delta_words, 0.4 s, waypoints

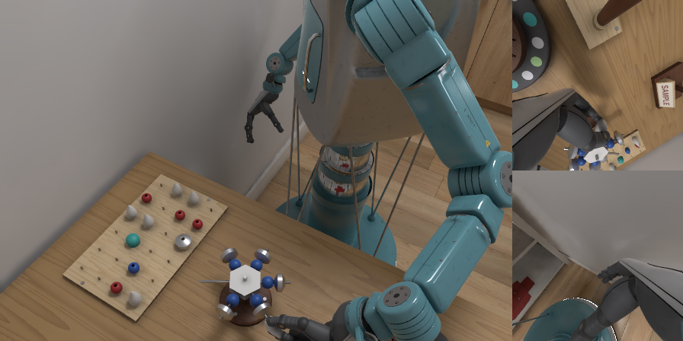R 29 1036 1094, 24 61 -75, -81 56 20, 96, tips 15 -12 123, 21 106 124, 4 106 125. L 33 746 331, -96 10 27, -10 -99 2, 8, tips 15 -31 124, 16 -63 125, 6 -45 63. Base. Camera 1598, 0 74 67, 100 0 0

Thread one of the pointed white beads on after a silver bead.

R right 0 L right 3 down 16 tipaway 4 ccw 2 close 8t501490497i501510497m500501501 B500500500
